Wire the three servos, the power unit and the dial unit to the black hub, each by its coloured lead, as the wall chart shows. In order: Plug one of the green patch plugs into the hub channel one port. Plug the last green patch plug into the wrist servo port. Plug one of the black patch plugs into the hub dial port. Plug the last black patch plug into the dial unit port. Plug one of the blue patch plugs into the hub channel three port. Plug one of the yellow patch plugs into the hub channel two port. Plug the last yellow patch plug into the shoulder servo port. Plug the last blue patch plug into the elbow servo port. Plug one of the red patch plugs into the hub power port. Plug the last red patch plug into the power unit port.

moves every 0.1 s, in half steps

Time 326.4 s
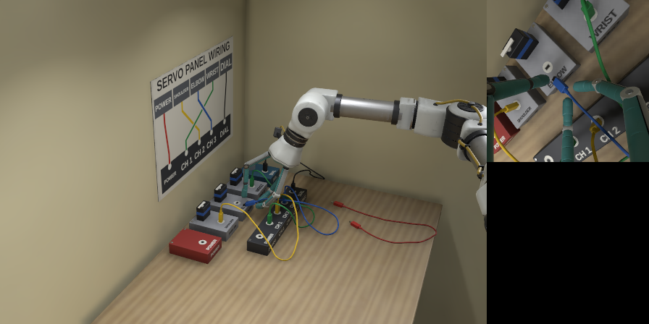C527 R509692573459591510588542480032t500464700i514508699m487507700e627626547

R502510496
hold
hold
hold
Ri494497500m506497500
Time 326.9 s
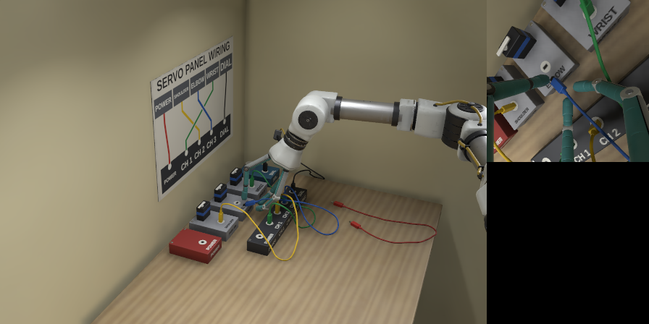C527 R509693572459591509588542480032t500464700i513507699m487507700e627626547

hold
Ri493496500m506496500
hold
Ri498499500m502499500
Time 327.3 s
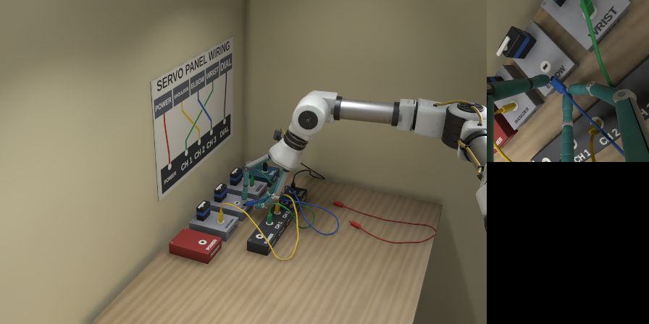C527 R509693572459591509588542480021t500464700i506503700m494503700e627626547

hold
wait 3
R502492496503500510500
R503488498505500521500
R506486498507500530500
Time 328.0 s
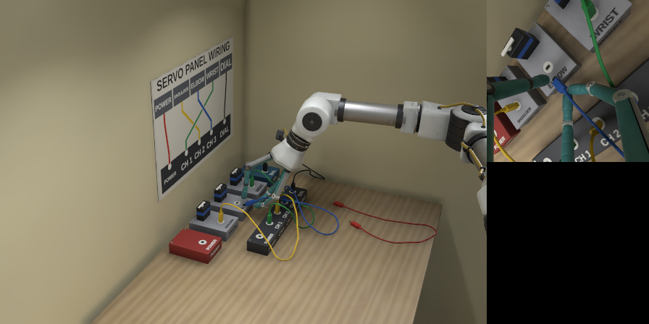C527 R509692572453588511586548481020t500464700i506503700m494503700e630628547

R508488497508500534500
R506490495506500535500
R505490496508500534500
R504490495506500525500
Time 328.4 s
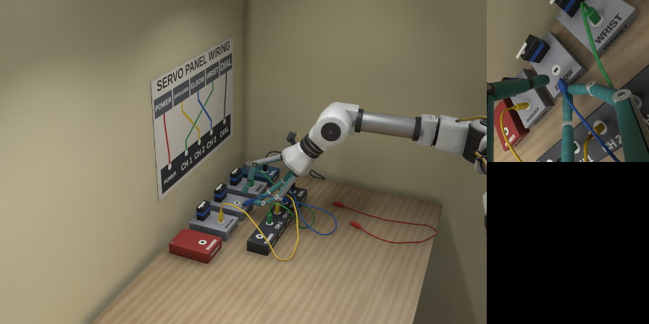C527 R508690573438577514575564483020t500464700i506503700m494503700e641636545

hold
hold
hold
hold
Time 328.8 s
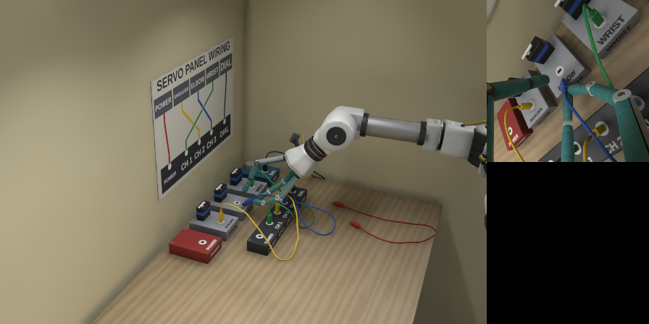C527 R508690572435574515572567484020t500464700i506503700m494503700e644638544

Rt500506501i502501500m499501500
hold
Rt500507501
Rt500508500m499500500
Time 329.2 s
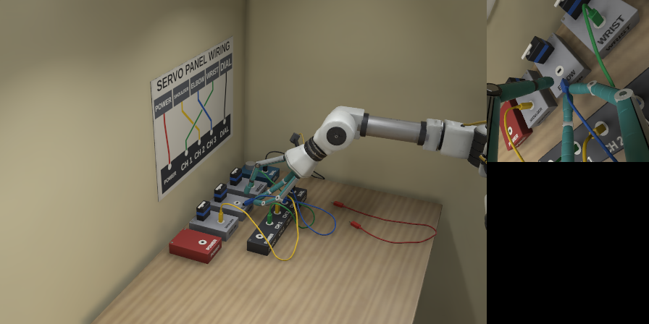C527 R508690572435574515572567484017t500472701i508504700m493504700e644638544

Rt500509500
Rt500509499
Rt500509499
Rt500507499
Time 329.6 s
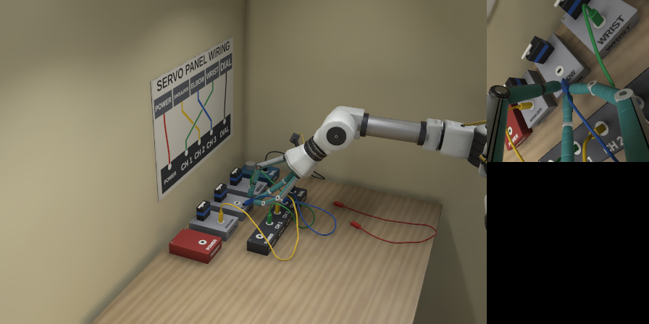C527 R508690572435574515572567484010t500484700i508504700m492504700e644638544

hold
hold
hold
Rt500507500i495497498m505497498
hold
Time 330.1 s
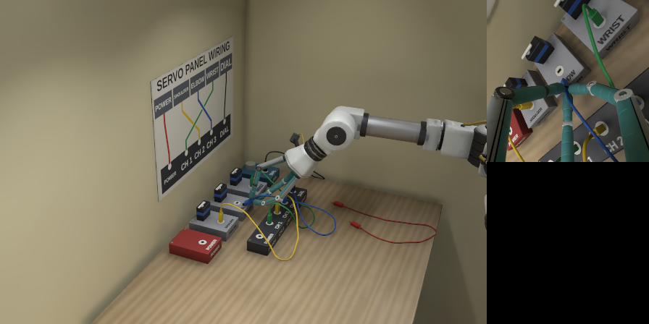C527 R508690572435574515572567484003t500490700i506503699m494503699e644638544

Rt500508499
Rt500510498i494497498m506497498
Rt500511497i491495496m509495496
Rt500512496i489492495m510493495
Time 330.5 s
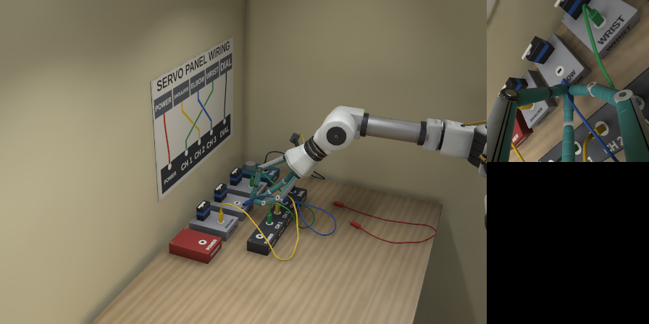C527 R508690572435574515572567484002t500493700i506505699m494505699e644638544

Rt500513495i490491495m510491495
Rt500513495i490490495m510490495
Rt500513495i491489495
hold
hold
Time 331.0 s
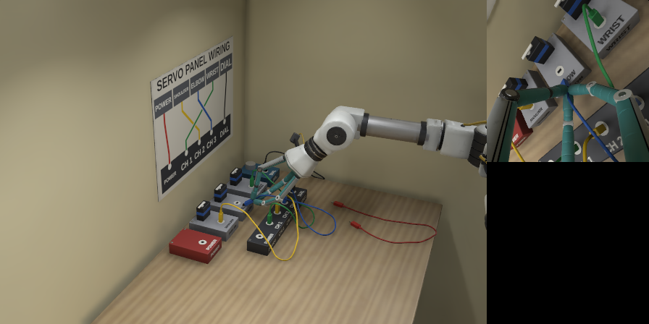C527 R508690572435574515572567484000t500494699i506504699m494504699e644638544

R494478502495504486500
R484460505490510473500
R475448506486514463500
R470452507484516457500
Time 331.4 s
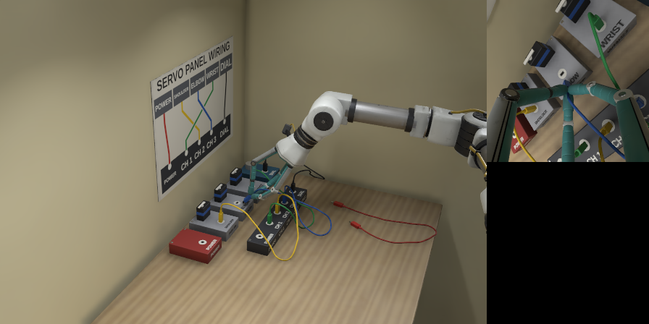C527 R506685574446583514580556476001t500494700i506504699m494504699e636632546

R471460508484516457500
R470466510485518456500e366416499
R468474511485518456500t500504498i494497497m505496497
R467478509485518456500t500507497i492495496m507494496
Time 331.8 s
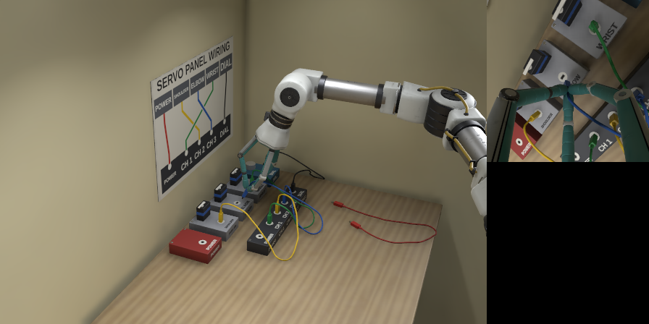C527 R503682576469595509588532464001t500493699i506504699m494504699e616618547

R465482510484518457500t500509496i489493495m509492495
R467486512485516459500t500512496m510491495
R463496514486516461500m509490495
R462504513488514464500t500512495
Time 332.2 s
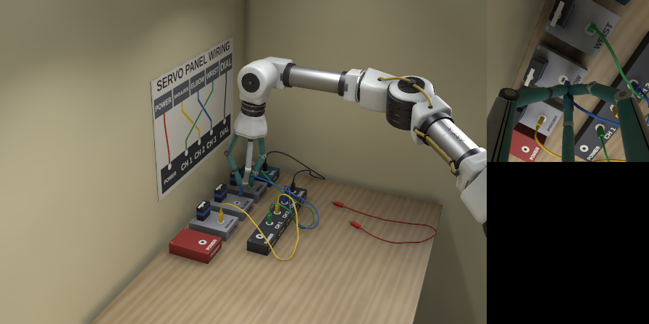C527 R499681578492600502589508454001t500493699i506504699m494504699e591610541

R472504506493510473500
R486502501497506485500
hold
hold
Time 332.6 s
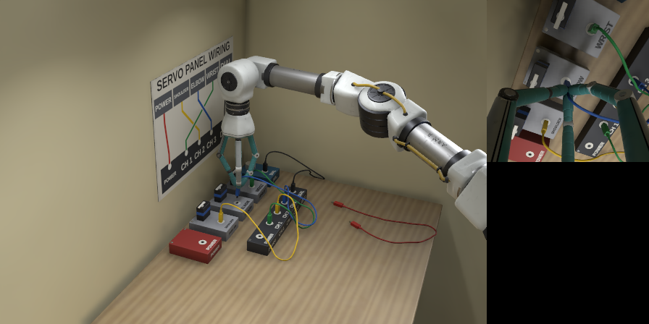C527 R496682578502600499587498451001t500493699i506504699m494504699e575611535

hold
hold
R502502493501512502500
R503508490500520500500
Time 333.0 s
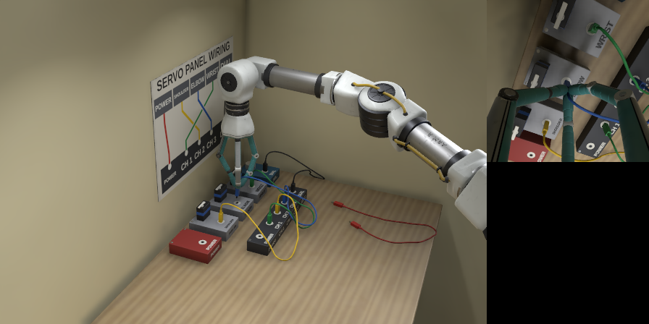C527 R496682578501600499586499449001t500493699i506504699m494504699e575611535

R503508490500520500500
hold
hold
hold
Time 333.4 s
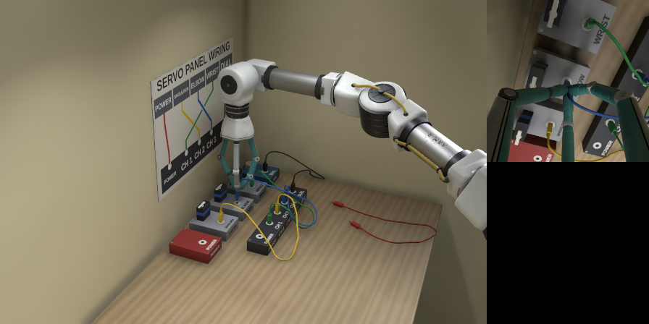C527 R496683578501600499582498443001t500493699i506504699m494504699e575611535

hold
R504502495
R504504495
R504506495
hold
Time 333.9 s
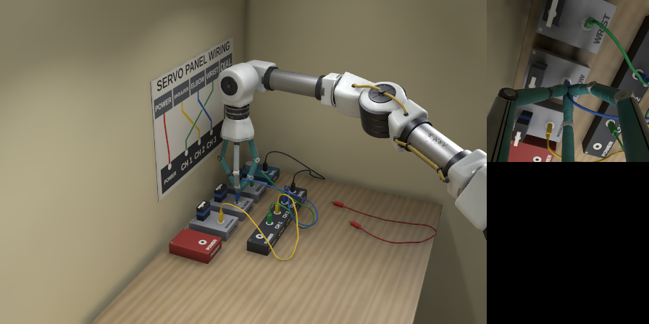C527 R496684578501600499582498443001t500493699i506504699m494504699e575611535

hold
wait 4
R504494495
hold
hold
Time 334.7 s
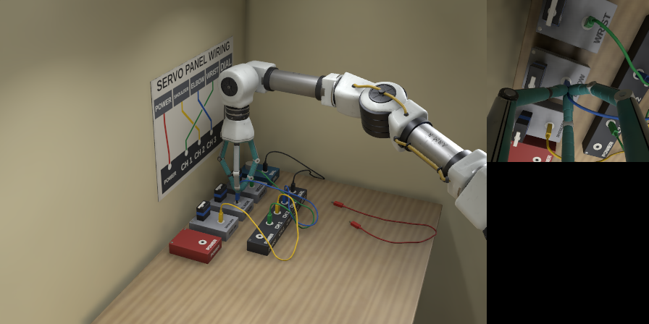C527 R496684577501600499582498443001t500493699i506504699m494504699e576611535

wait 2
R505500496
R504502495
R504506495
R504506495
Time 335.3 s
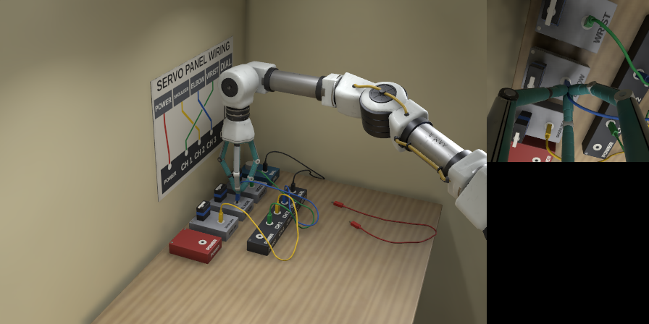C527 R496685577501600499582498443001t500493699i506504699m494504699e576611535

hold
hold
hold
hold
R500500497
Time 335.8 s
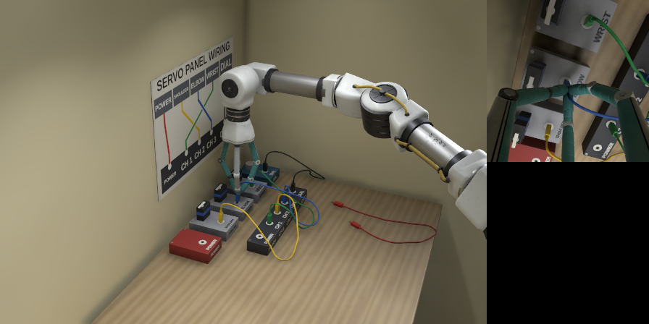C527 R497685577501600499582498443001t500493699i506504699m494504699e576612535

R497502500
R496504501
R496506501t500504500i496497499m504497499
R497510500t500506499m506495498
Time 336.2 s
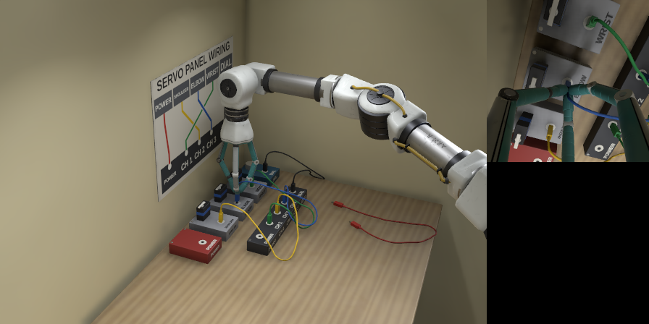C527 R496685578501600499582498443001t500493700i506504699m494504699e575612535

R500512497t500508499m508494498
R500514497t500510497i495496499m509493497
Rt500512496i496497499m509492496
Rt500512495
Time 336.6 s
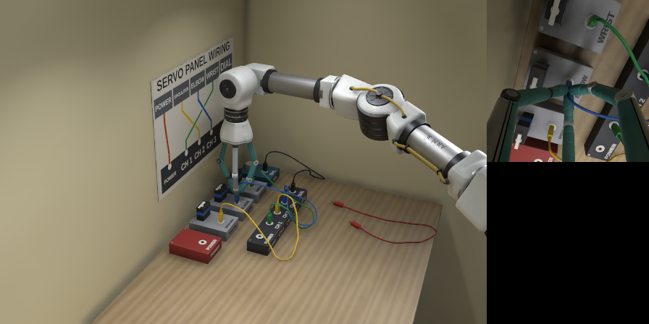C527 R495686577501600499582499443001t500494700i506505699m495505699e574613534

hold
hold
hold
R503512500
R503516500
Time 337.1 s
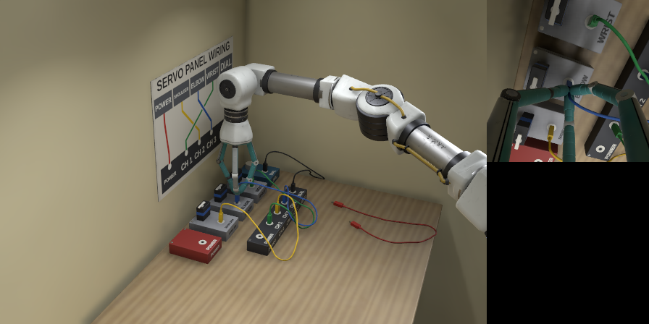C527 R495686577501600499582498443001t500495699i507506699m495505699e573613534

R503518500
R503520500
R502516499
hold
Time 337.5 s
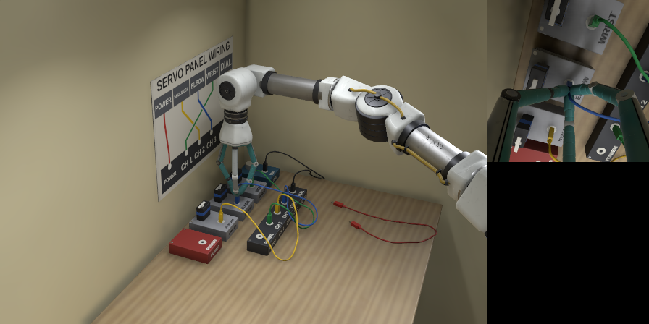C527 R495687578501600499582499443001t500495699i507506699m495505699e573613534

hold
R502514499
R502516499
hold
hold
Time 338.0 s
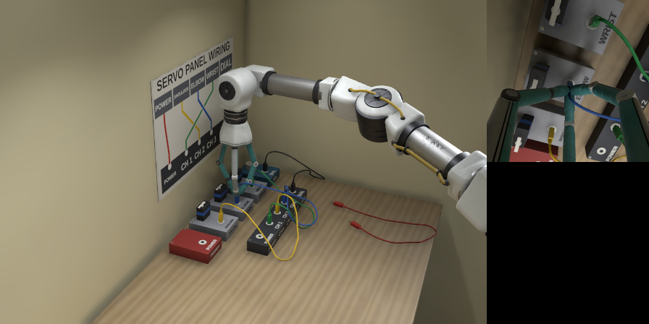C527 R495687578501600499582499443001t500495699i507506699m495506699e573614534

R502510499
R502504499
R500498497
R502492496
R502492496
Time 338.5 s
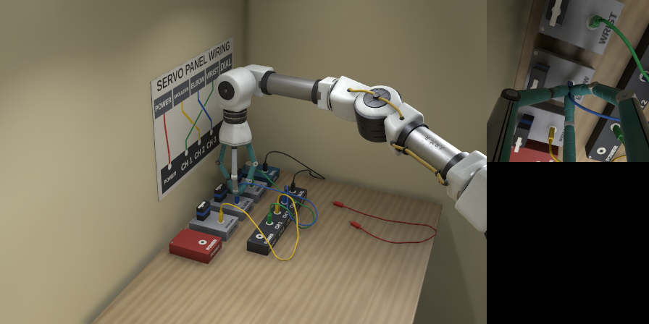C527 R495687578502600499582498443001t500495699i507506699m495506699e573613534

hold
Rt500501499
Rt500502498m507492496
Rm507493497
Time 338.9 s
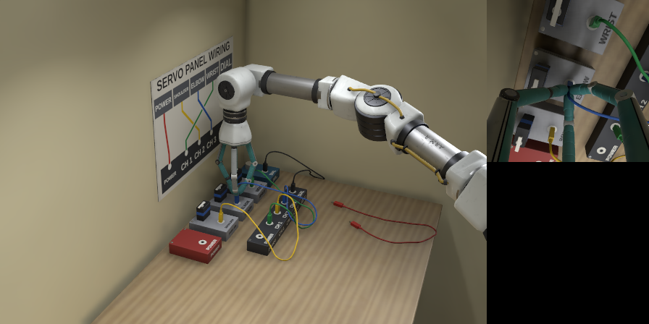C527 R495687578502600499582498443002t500493699i507505700m495504699e573613534

Rt500507497m507495497
Rt500496498i505503499m495503499
hold
Rt500495499i505503499m495502499
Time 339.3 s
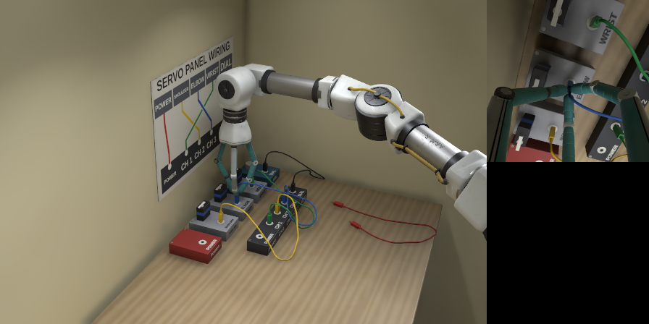C527 R495686578501600499582498443008t500491697i510507699m492506698e573612534

Rt500492502i504502500m493503501
Rt500495502m496502501
Rt500497502i501499501m498501501
hold
Ri499499501
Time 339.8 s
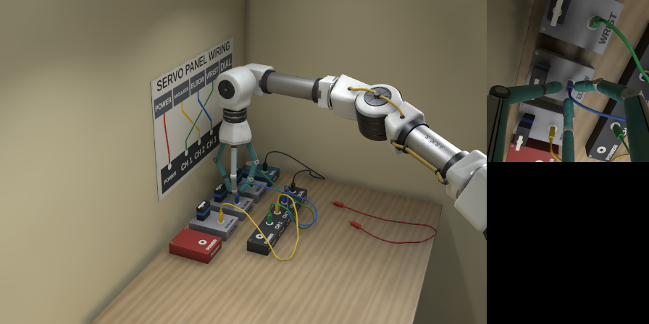C527 R495686578501600499582498443019t500484699i514508700m487508699e573612534

hold
hold
R504470495
R505444496
R510420500e483488487
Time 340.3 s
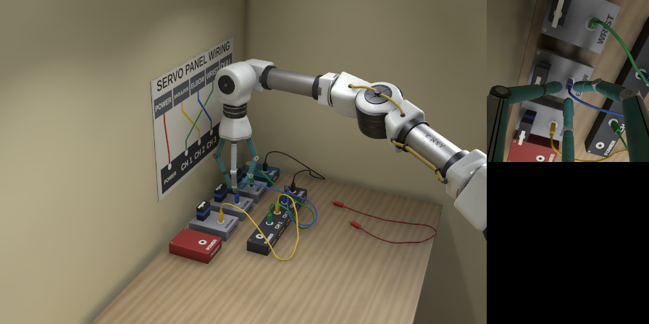C527 R495682578501600499582498443018t500484700i513508700m487508699e573611534

R518414504
R527418513
R533426515
R527446513
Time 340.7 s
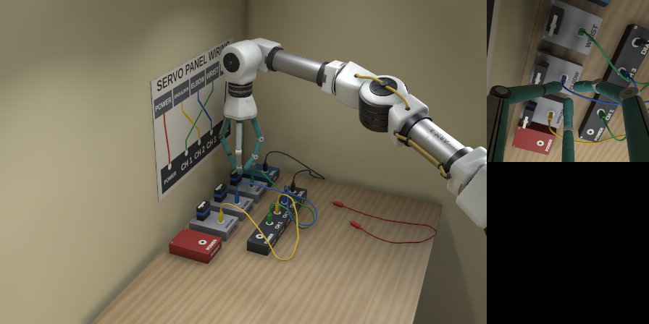C527 R498669580501600499582498443018t500484699i513508700m487508699e574607533

hold
hold
hold
hold
Rt500493500
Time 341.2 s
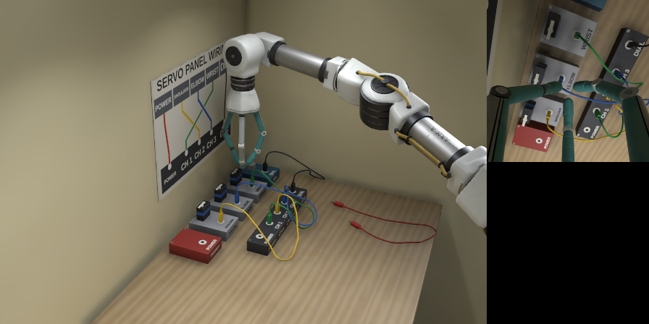C527 R499667581501600499582498443018t500484700i513508700m487508699e574606533

hold
Rt500493500
Rt500492500
Rt500492500
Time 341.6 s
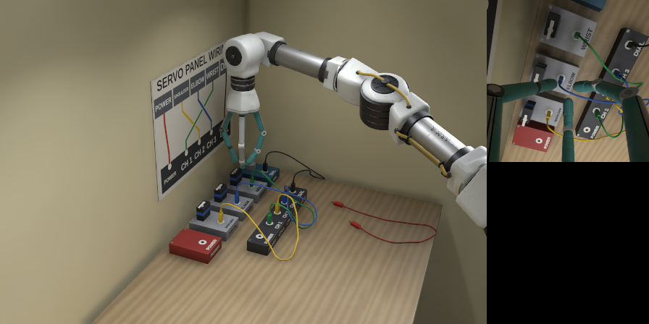C527 R499667581501600499582498443025t500474700i513508700m487508699e574606533

Rt500491500
Rt500494500
Rt500496500
hold
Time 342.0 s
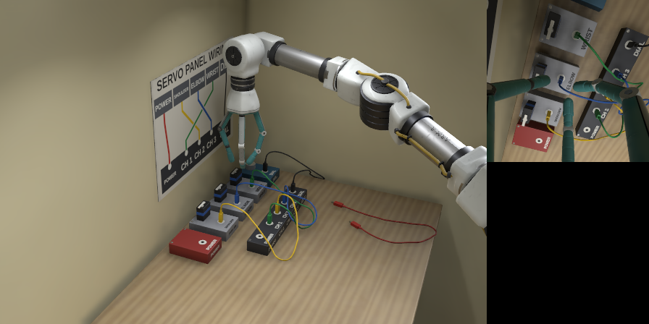C527 R499667581501600499582498443031t500465700i513508700m487508699e574606533

hold
B499500500
B491502500
B478505500
B467508500
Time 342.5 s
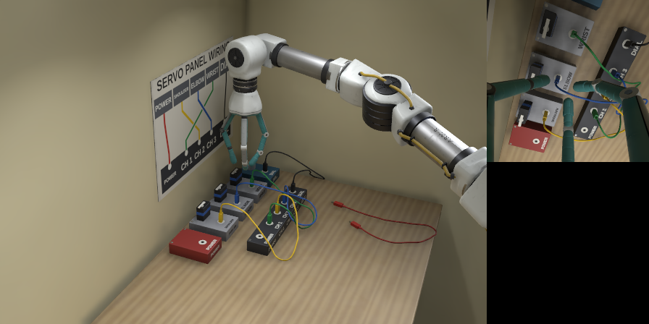C527 R503668580502600499582498443031t500464700i513508700m487508699e578606531

B467508500
R504496492 B479505500
hold
hold
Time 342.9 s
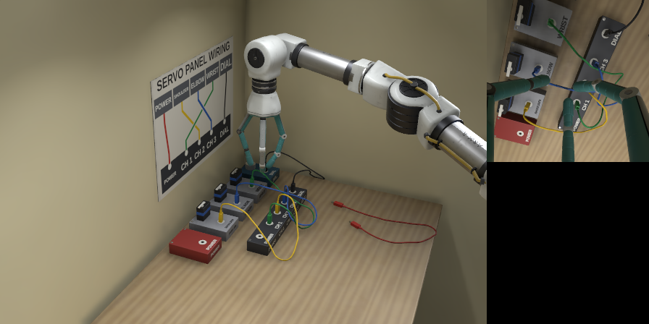C527 R512666574501600499582499443031t500464700i513508700m487508699e586606527

hold
hold
hold
hold
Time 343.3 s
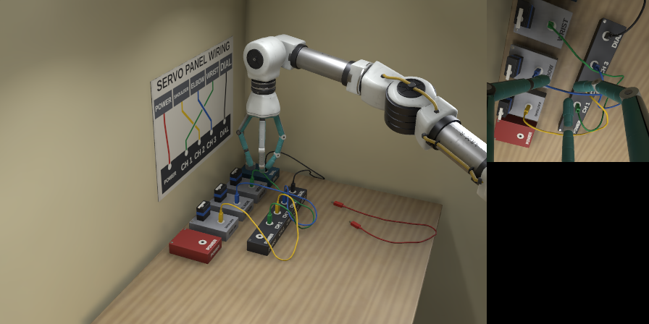C527 R512667575501600499582498443031t500464700i513508700m487508699e586606527

R538504487501506502500
R573512479501510502500
R609520470501516502500
R632528463501518502500
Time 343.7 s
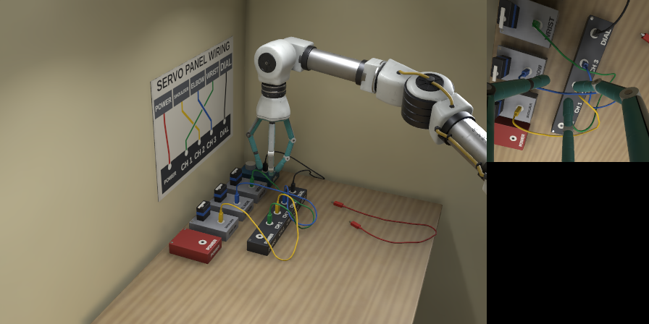C527 R520669573501600500579499439031t500464700i513508700m487508699e600604533

R646536455501520502500e672550553
R656538453501522502500e677576542
R662536451500524503500
R662538451500524503500
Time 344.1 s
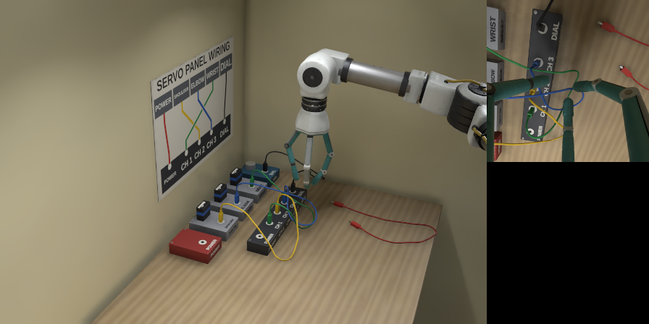C527 R544675567499600502572502430031t500464700i513508700m487508699e630614541

R661542452500522500500
R650552455500522500500
R632564460500518500500e607640474
R593582472499514498500
